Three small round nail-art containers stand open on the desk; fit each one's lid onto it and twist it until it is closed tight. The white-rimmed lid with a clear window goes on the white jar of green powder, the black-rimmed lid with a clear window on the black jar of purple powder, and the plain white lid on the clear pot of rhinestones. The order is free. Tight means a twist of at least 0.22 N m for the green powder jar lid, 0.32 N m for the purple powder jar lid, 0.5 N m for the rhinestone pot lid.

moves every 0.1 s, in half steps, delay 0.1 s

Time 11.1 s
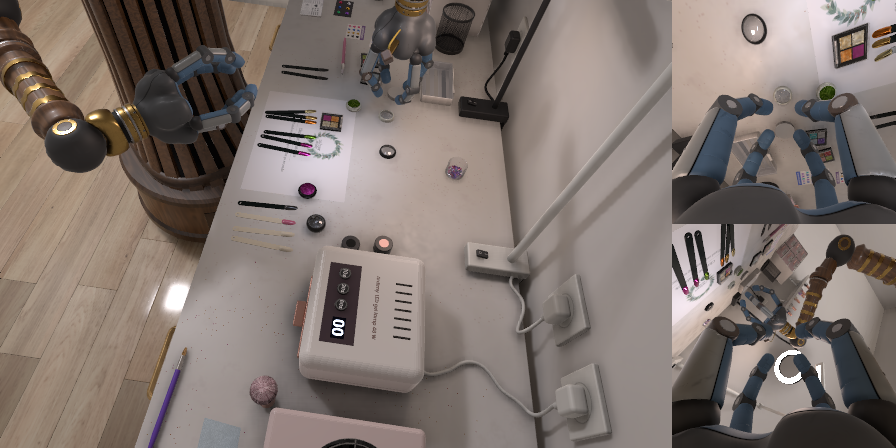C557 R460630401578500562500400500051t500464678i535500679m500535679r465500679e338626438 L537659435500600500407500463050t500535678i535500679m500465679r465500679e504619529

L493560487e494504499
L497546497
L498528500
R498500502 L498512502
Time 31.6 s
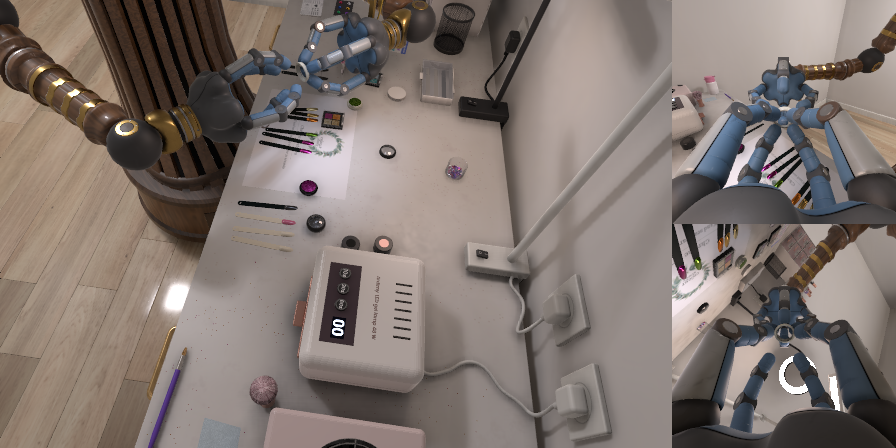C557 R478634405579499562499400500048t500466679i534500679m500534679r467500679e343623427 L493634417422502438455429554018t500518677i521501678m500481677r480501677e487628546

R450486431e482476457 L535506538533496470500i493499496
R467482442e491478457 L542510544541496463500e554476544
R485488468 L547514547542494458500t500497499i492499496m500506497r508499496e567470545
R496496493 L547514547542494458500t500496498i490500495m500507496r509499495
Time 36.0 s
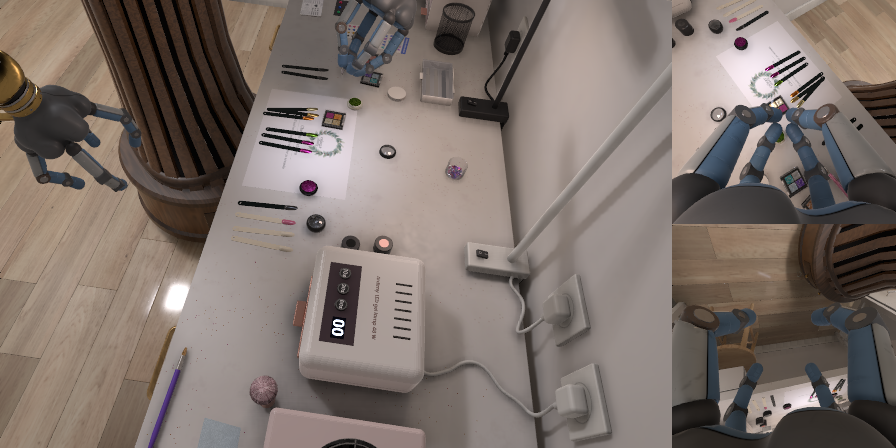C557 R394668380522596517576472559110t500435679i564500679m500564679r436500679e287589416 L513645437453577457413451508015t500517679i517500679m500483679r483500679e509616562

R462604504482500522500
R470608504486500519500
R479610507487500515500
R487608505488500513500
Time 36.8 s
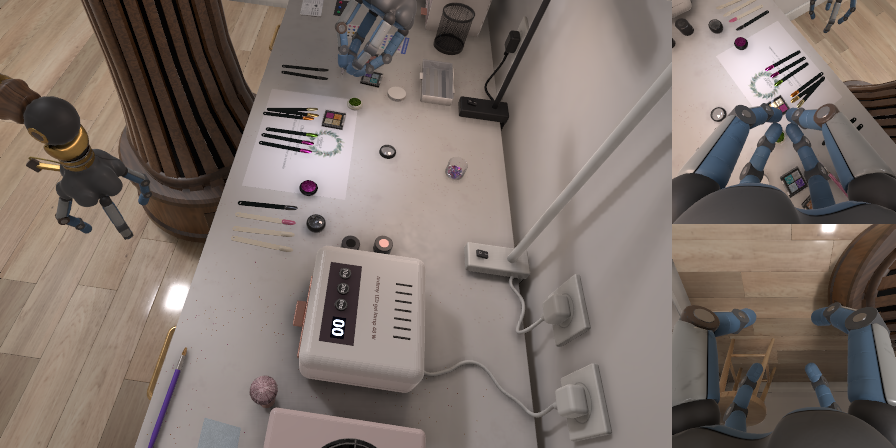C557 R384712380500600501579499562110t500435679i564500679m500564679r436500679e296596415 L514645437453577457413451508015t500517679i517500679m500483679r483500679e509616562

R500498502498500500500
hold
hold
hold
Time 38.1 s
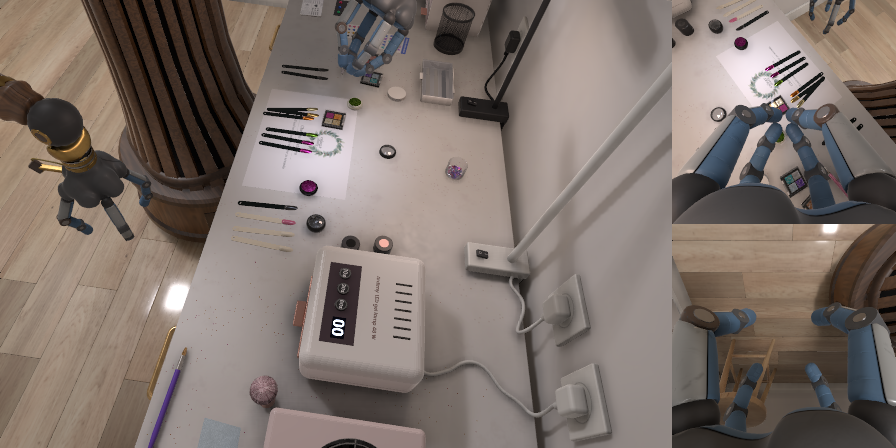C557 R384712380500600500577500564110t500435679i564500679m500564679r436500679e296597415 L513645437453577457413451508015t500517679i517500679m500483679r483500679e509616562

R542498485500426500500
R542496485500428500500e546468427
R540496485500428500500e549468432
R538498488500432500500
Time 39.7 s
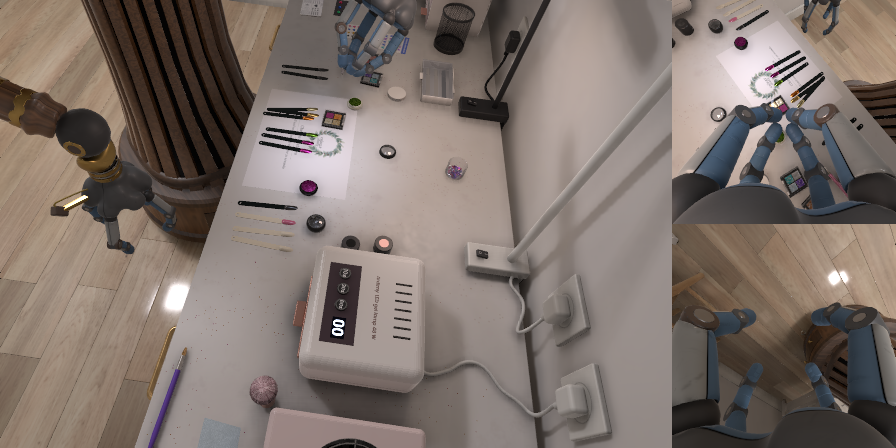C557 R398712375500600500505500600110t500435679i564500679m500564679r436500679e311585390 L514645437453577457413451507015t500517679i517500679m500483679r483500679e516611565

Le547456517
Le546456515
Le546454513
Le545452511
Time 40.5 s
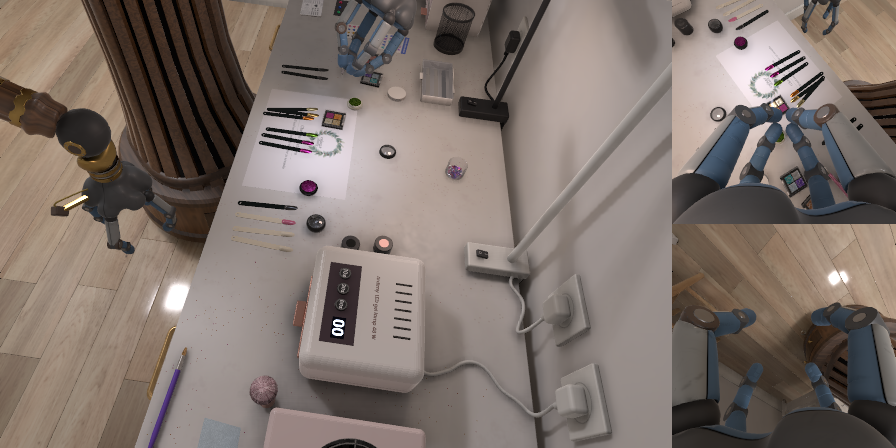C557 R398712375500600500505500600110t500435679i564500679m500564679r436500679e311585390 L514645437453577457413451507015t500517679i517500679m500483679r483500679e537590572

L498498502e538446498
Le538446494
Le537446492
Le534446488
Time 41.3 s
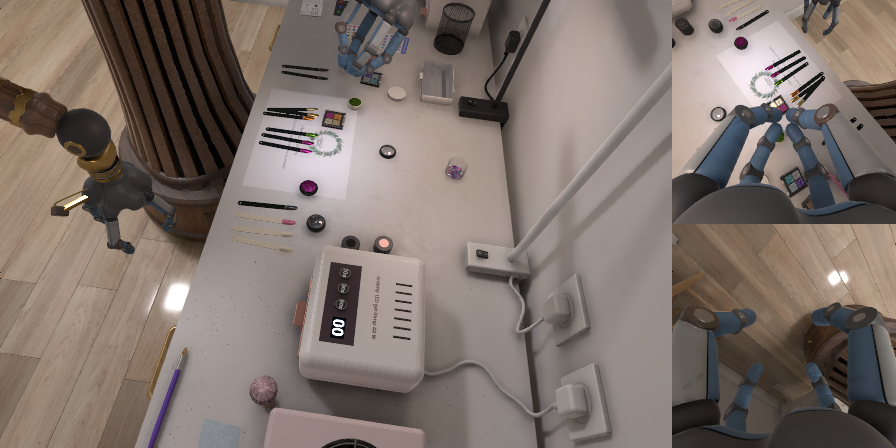C557 R398712375500600500505500600110t500435679i564500679m500564679r436500679e311585390 L514645437453577457413451507015t500517679i517500679m500483679r483500679e553566569

hold
hold
R500500500
R500502500
R500506502
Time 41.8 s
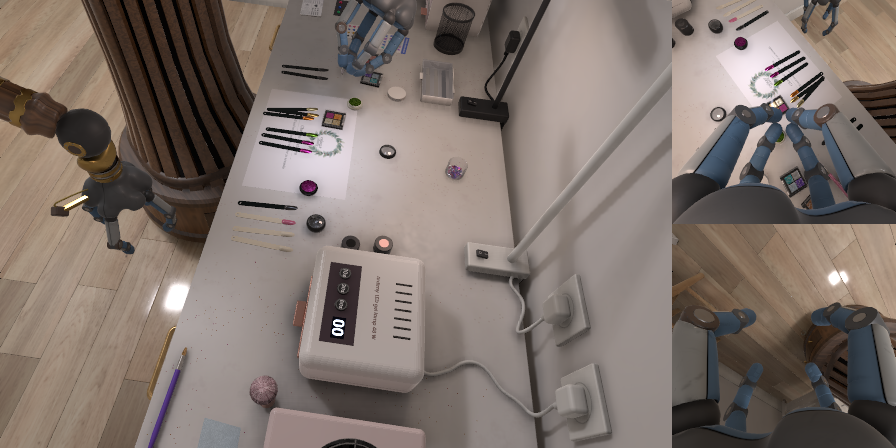C557 R398712375500600500505500600110t500435679i564500679m500564679r436500679e311585390 L514645437453577457413451508015t500517679i517500679m500483679r483500679e553565569

R498508502e502512500 Le505500497
R498510502e502514498
R498512500e502516498 L498496502e505506497
R500514500e504516499 Le504508499
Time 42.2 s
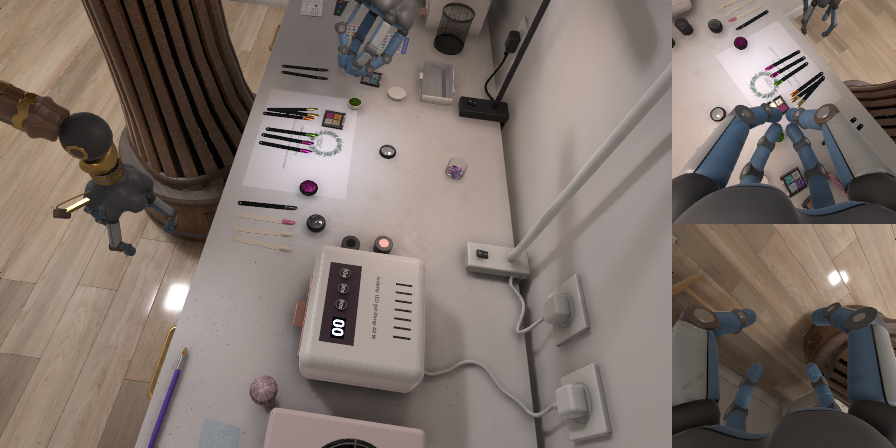C557 R398715375500600500505500600110t500435679i564500679m500564679r436500679e311587390 L513645437453577457413451508015t500517679i517500679m500483679r483500679e554565569

R500516500e504520499 Le504510499
R500518502e504522499 Le503512497
R498522502e502524500 Le503512497
R498524500e502526500 Le506514499
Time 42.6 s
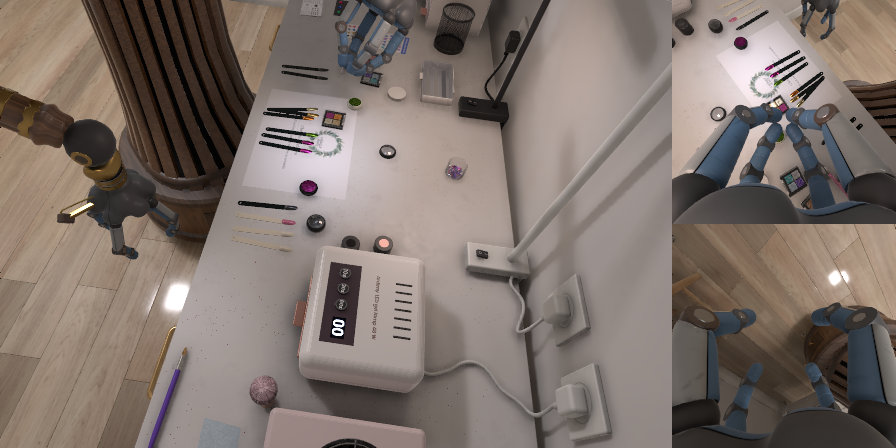C557 R398719375500600500505500600110t500435679i564500679m500564679r436500679e311591390 L514645437453577457413451507015t500517679i517500679m500483679r483500679e555567569

R498526500e503528497 Le506514499
R500528500e503530497 Le506516499
R500530502e504534499 Le506516499
R498532502e502536500 Le506518499
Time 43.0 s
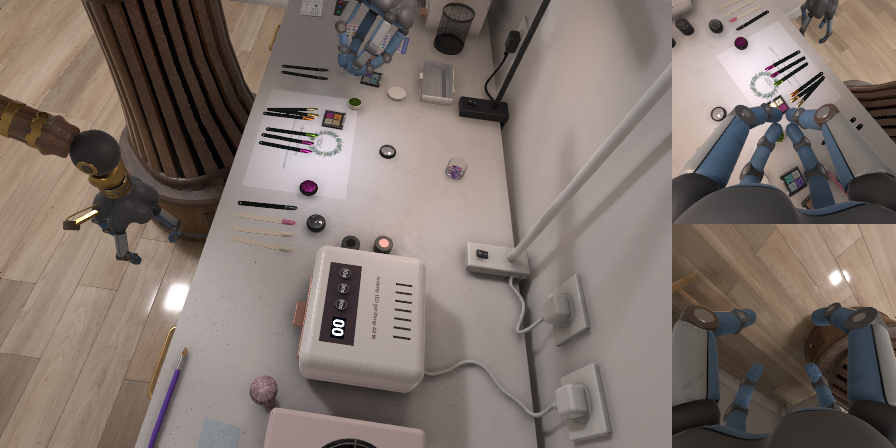C557 R398725375500600500505500600110t500435679i564500679m500564679r436500679e311597390 L514645437453577456413451507015t500517679i517500679m500483679r483500679e556570570

R498532500e502536500 Le506518499
R500534500e504538499 Le506518499
R500536500e504538499 Le506520499
R498538502e504540499 Le506520499
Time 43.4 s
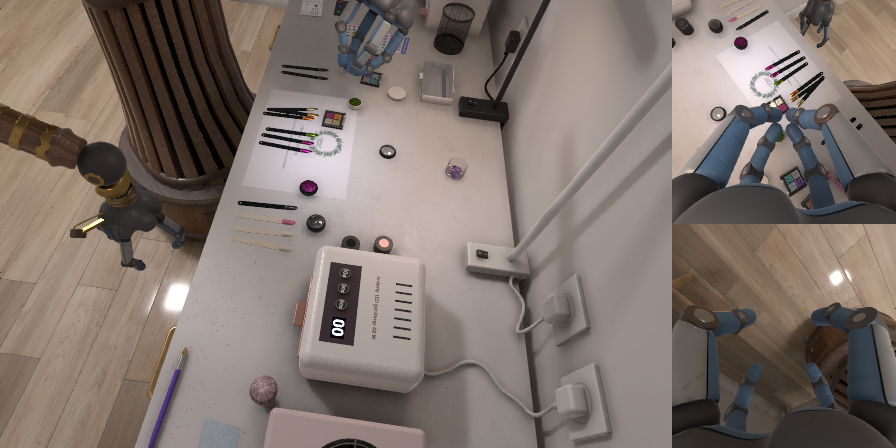C557 R398733375500600500505500600110t500435679i564500679m500564679r436500679e311605390 L514645437453577457413451507015t500517679i517500679m500483679r483500679e557573571

R498540502e504540499 L500498500e506520499
R500540500e506542499 Le505520497
R500542500e506542499 Le505520497
R498544502e506542499 Le506520499
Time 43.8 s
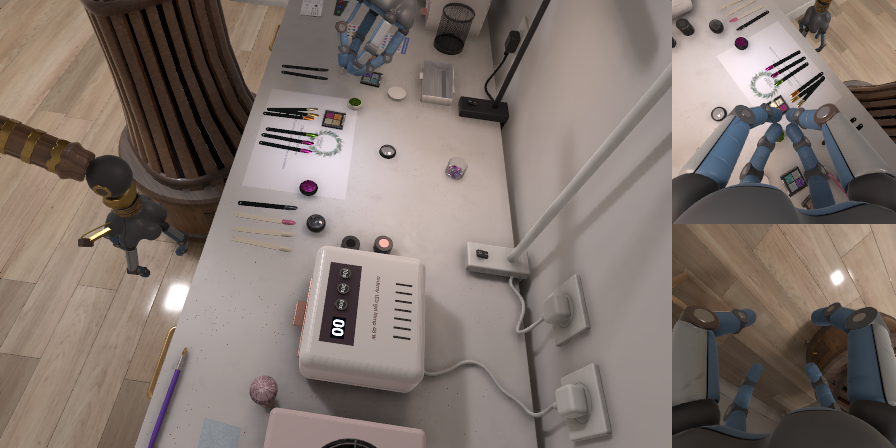C557 R398742375500600500505500600110t500435679i564500679m500564679r436500679e311614390 L514644437453577457413451507015t500517679i517500679m500483679r483500679e558577571

R498544502e504544501 Le506520499
R500540500e504542499 Le506522499
R500538500e504542499 Le505522497
R500538500e502542500 Le505520497
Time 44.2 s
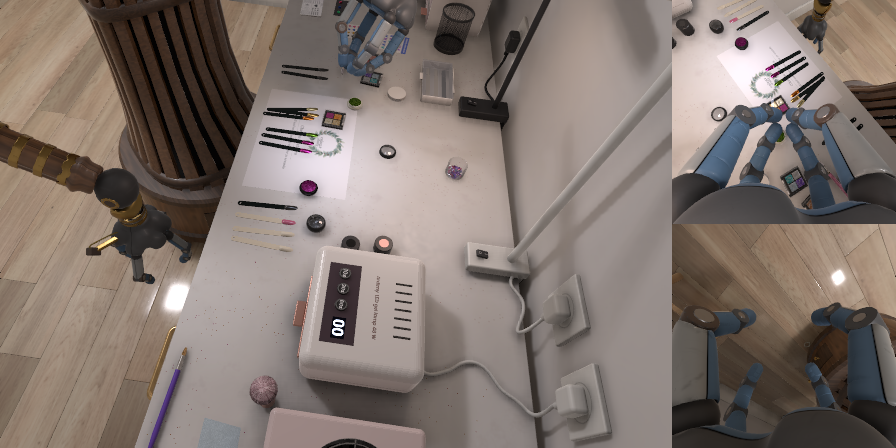C557 R398752375500600500505500600110t500435679i564500679m500564679r436500679e312623390 L514644437453577456413451507015t500517679i517500679m500483679r483500679e559581571

R498540500e502542500 Le505522497
R498538500e502542500 Le503522497
R500538502e504542499 Le503520497
R500538502e504540499 Le503520497
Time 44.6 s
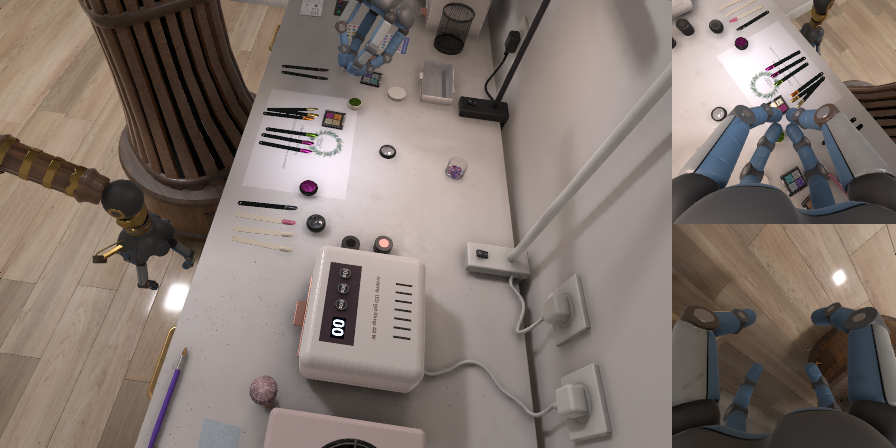C557 R398761375500600500505500600110t500435679i564500679m500564679r436500679e312632391 L514644437453577456413451507015t500517679i517500679m500483679r483500679e560585571

R498538500e504538499 Le503520497
R498536500e502538500 Le503520497
R500536502e504540499 Le503520497
R500536500e503540497 Le503520495
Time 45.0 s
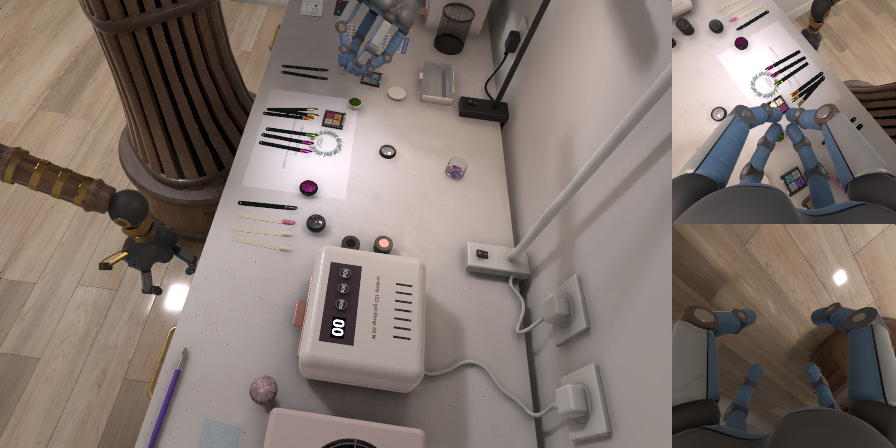C557 R398770375500600500505500600110t500435679i564500679m500564679r436500679e312641391 L514644437453577456413451507015t500517679i517500679m500483679r483500679e561589571

R500538500e503542497 Le503522495
R500542500e502544500 Le503524495
R498542500e502544500 Le503522495
R498540500e502542500 Le503522495
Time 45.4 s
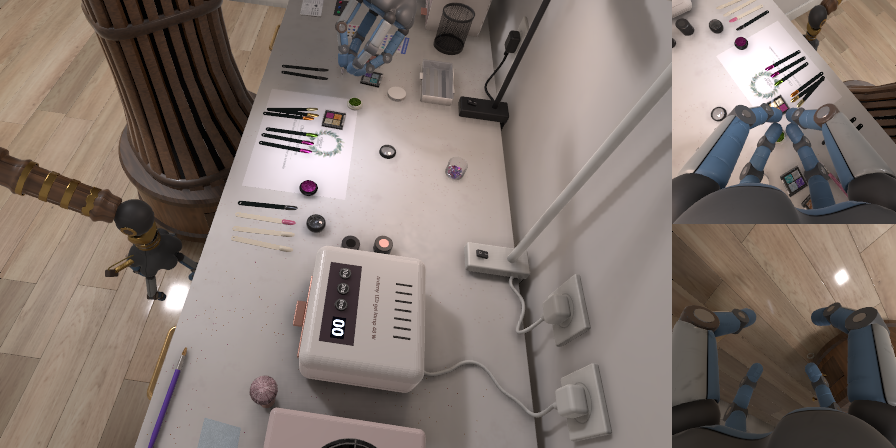C557 R398779375500600500505500600110t500435679i564500679m500564679r436500679e312650390 L514644437453577456413451507015t500517679i517500679m500483679r483500679e562593571

R500538502e502542500 Le503522495
R500538502e502542500 Le501522496
R500536500e502540498 Le501522496
R498534500e502538498 Le501522496
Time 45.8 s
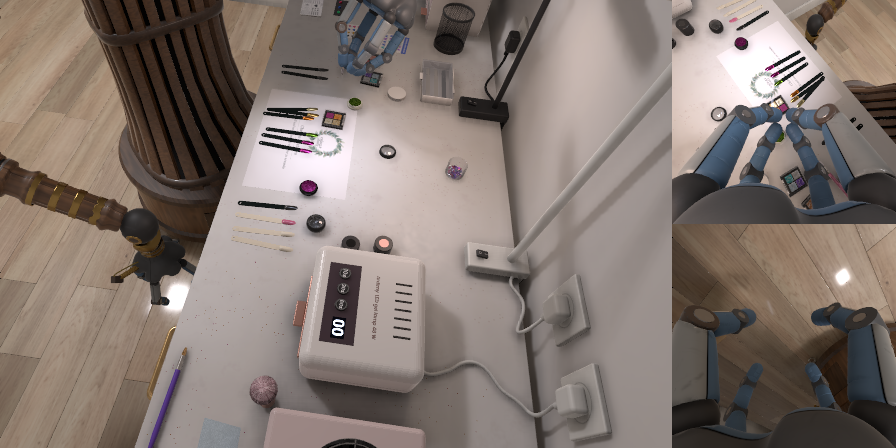C557 R398787375500600500505500600110t500435679i564500679m500564679r436500679e312659390 L514644437453577456413451507015t500517679i517500679m500483679r483500679e562598571

R500532500e500538498 Le501522496
R500530500e500538498 Le501520494
R500530500e502534498 Le501518494
R500528500e502528500 L498500500e501516496
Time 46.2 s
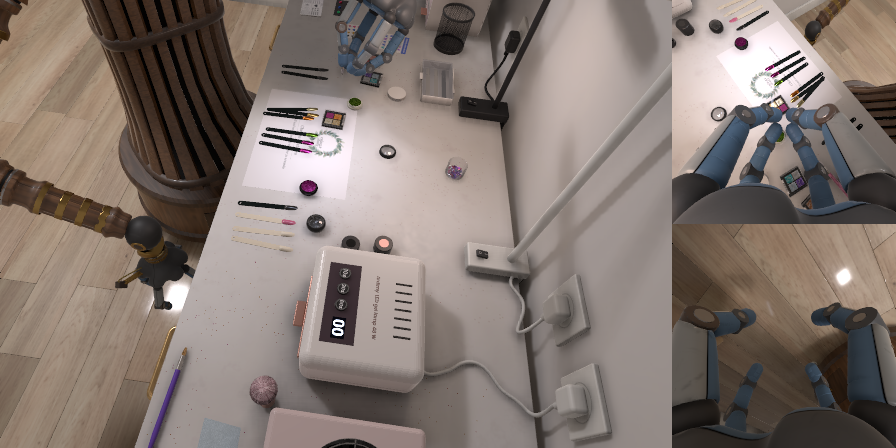C557 R398795375500600500505500600110t500435679i564500679m500564679r436500679e311667390 L514644437453577457413451507015t500517679i517500679m500483679r483500679e562602570

R498524500e502526500 Le501516496
R498522500e502524500 Le501516496
R500520500e504524499 Le501514496
R500518500e504522499 L498500502e501510496
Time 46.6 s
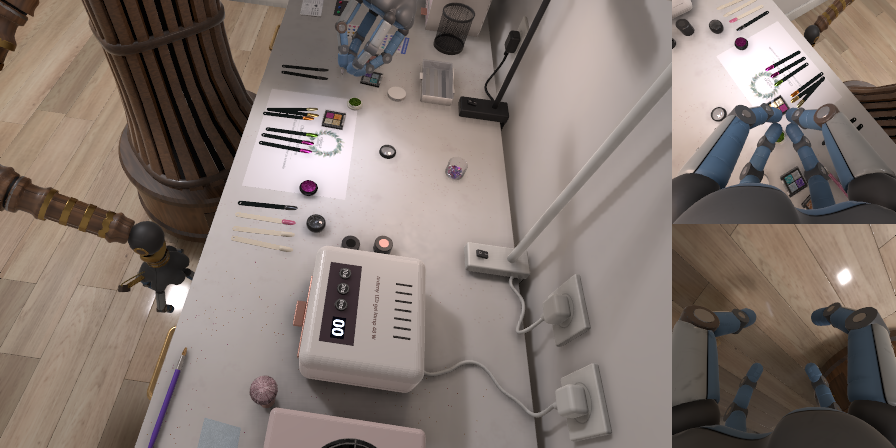C557 R398800375500600500505500600110t500435679i564500679m500564679r436500679e311673390 L514644437453577456413451507015t500517679i517500679m500483679r483500679e562605570

R500516502e504518499 Le501510496
R500514502e504516499
R500512500e504514499
R498510500e502510500
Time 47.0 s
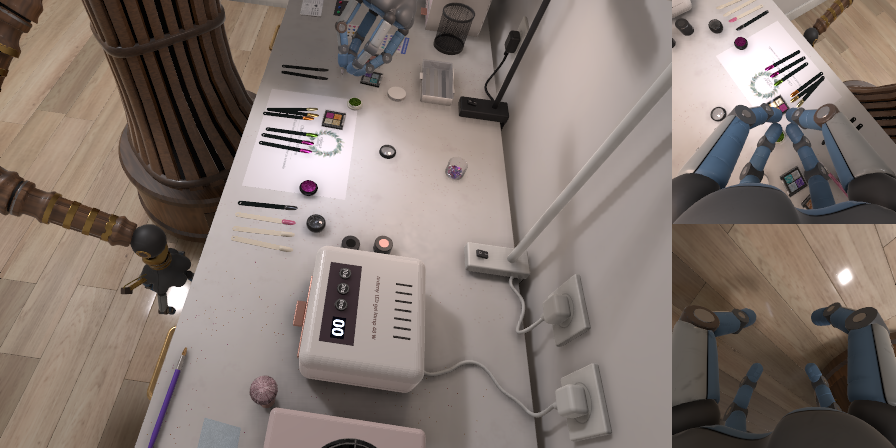C557 R398804375500600500505500600110t500435679i564500679m500564679r436500679e311677390 L514645437453577457413451508015t500517679i517500679m500483679r483500679e562606570

R500506500e502508500
hold
hold
R498500500
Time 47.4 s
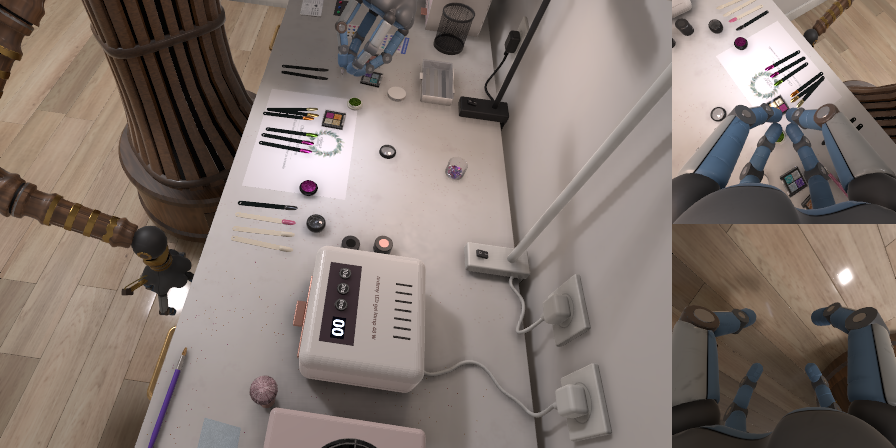C557 R398805375500600500505500600110t500435679i564500679m500564679r436500679e311678390 L514644437453577457413451508015t500517679i517500679m500483679r483500679e562607570

hold
hold
R502502502
R519512510500494500500t500495500i506500500m500506500r494500500
R536526523500488500500t500489500i512500500m500512500r488500500
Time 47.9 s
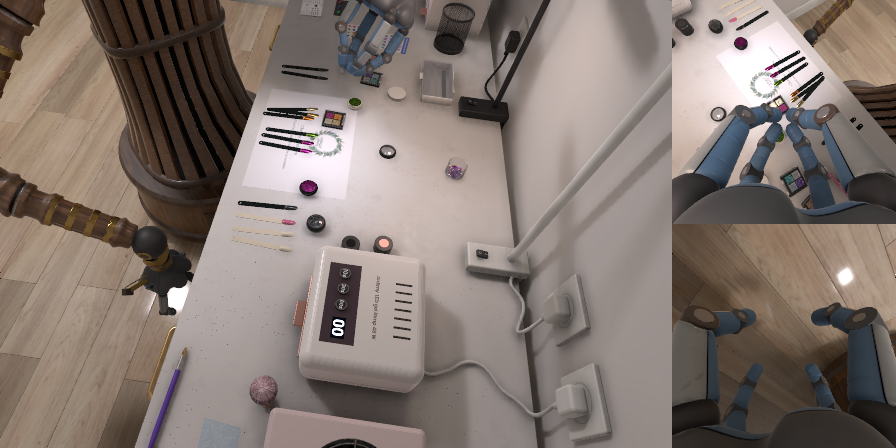C557 R398806375500600500505500600110t500435679i564500679m500564679r436500679e311678390 L514645437453577457413451508015t500517679i517500679m500483679r483500679e562607570

R546536533500486500500t500484500i516500500m500516500r484500500
R553540536498484500500t500483500i518500500m500518500r482500500
R556542539498482500500t500483500i518500500m500518500r482500500
R554544542500482500500t500482499i518500499m500518499r482500499
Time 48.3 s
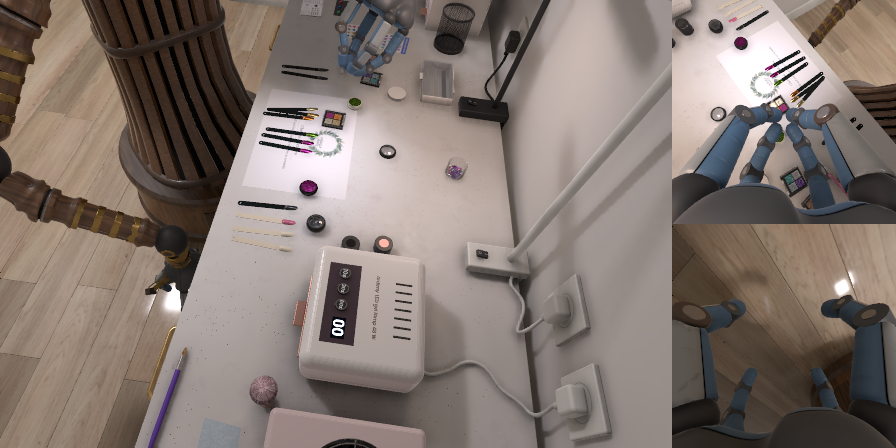C557 R409814382500600500493500600147t500416679i583500680m500583679r417500679e322684389 L514645437453577457413451508015t500517679i517500679m500483679r483500679e562607570

R554542542500484498500t500486500i518500499m500518499r482500499
R552540544500484498500t500483499i518500499m500518499r482500499
R551542546500484500500t500489500
R549542547500484500500t500493500r494500500
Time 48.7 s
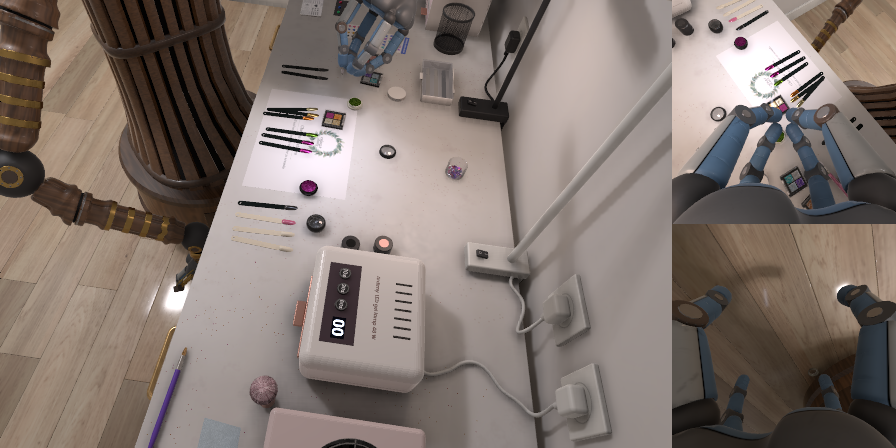C557 R421824392500600501480499598192t500394679i606500679m500606679r394500678e335691390 L514645437453577457413451508015t500517679i517500679m500483679r483500679e562607570

R547540549498484498500e555534525
R546540551498486498500
R544540554500486498500
R542538554500486498500
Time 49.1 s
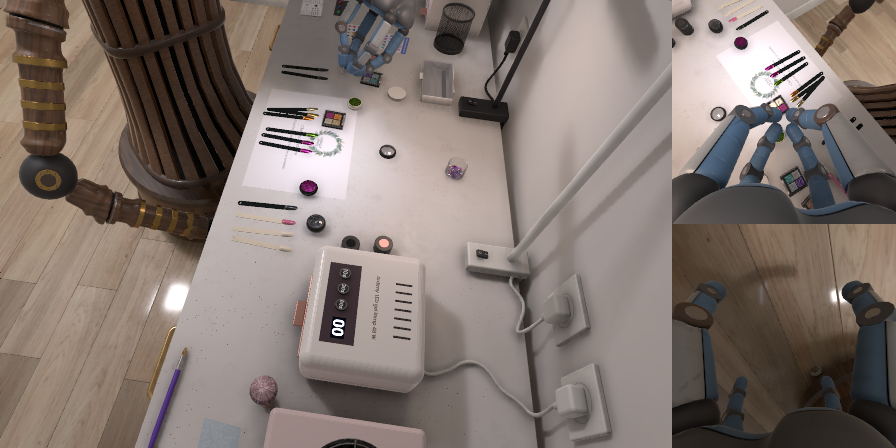C557 R431833403499600500469500595195t500390679i609500679m500610678r390500678e348698395 L514645437453577457413451508015t500517679i517500679m500483679r483500679e562607570

R540536553500488498500
R536534552500488500500
R526528544500490500500
R518520535500494498500
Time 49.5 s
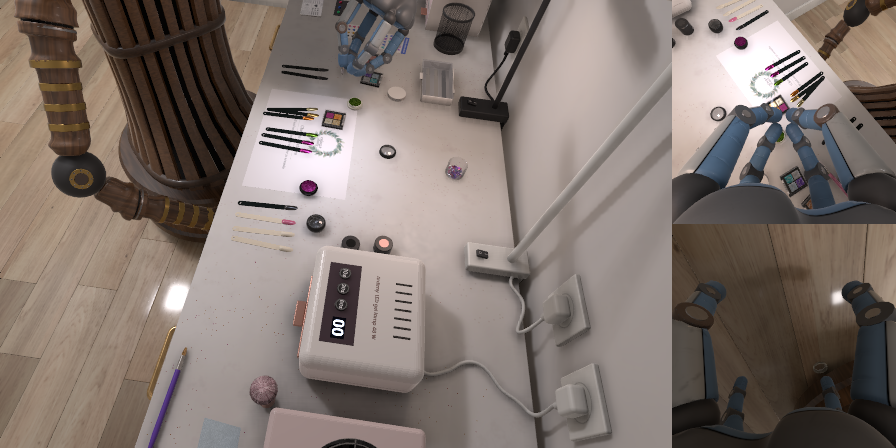C557 R440841415499600501460499591195t500390679i609500679m500610678r390500679e360703401 L514645437453577457413451508015t500517679i517500679m500483679r483500679e562607570

R514514528500496498500
R511510520500496498500
hold
R500500502
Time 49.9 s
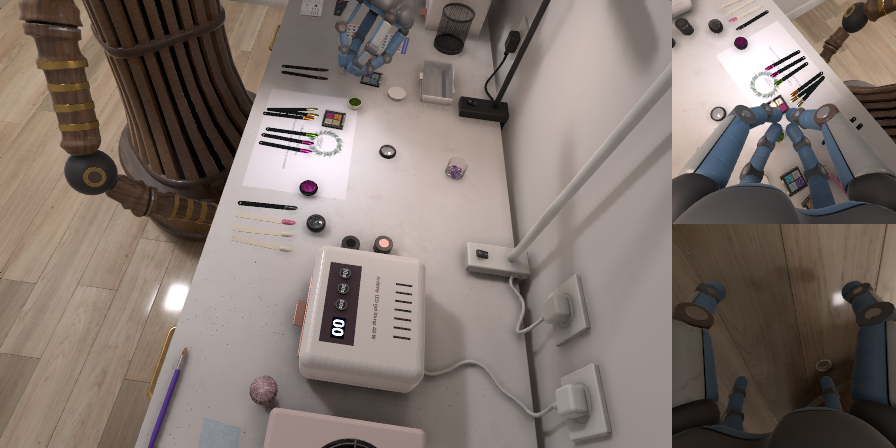C557 R442844420500600500456500590195t500390679i609500679m500610678r390500679e365706405 L514645437453577456413451508015t500517679i517500679m500483679r483500679e562607570

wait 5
R500500498
hold
hold
hold
